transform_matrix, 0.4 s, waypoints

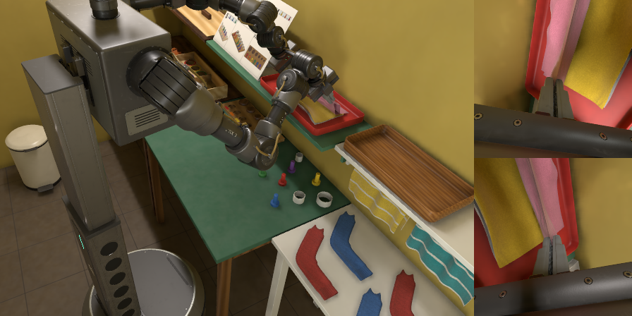R 685 -275 448, 63 -11 -77, 76 -13 64, 2. L 721 -69 448, 63 -11 -77, -76 13 -64, 2. Base. Camera -306 -946 1155, 49 57 -66, 78 -62 5
right matrix: 0.174 0.758 0.629 0.685 0.985 -0.134 -0.111 -0.275 0.000 0.638 -0.770 0.448; gripper: 0.002
left matrix: -0.172 -0.760 0.627 0.721 -0.985 0.133 -0.110 -0.069 0.000 -0.636 -0.771 0.448; gripper: 0.002
base: 0.000 0.000 0.000

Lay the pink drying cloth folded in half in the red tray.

right matrix: 0.174 0.776 0.606 0.657 0.985 -0.136 -0.108 -0.269 -0.002 0.616 -0.788 0.424
left matrix: -0.172 -0.776 0.607 0.694 -0.985 0.135 -0.107 -0.063 0.001 -0.616 -0.787 0.423
